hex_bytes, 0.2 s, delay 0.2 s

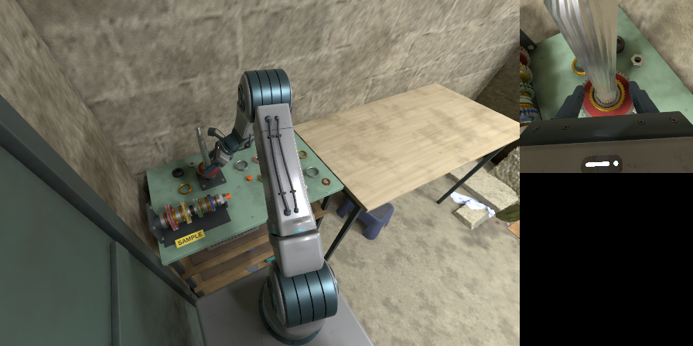R -217 657 619, -71 70 -3, -3 1 100, 69. Camera 747, 0 75 66, 100 0 0

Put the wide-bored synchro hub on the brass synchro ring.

7C37F97108017E38035F3
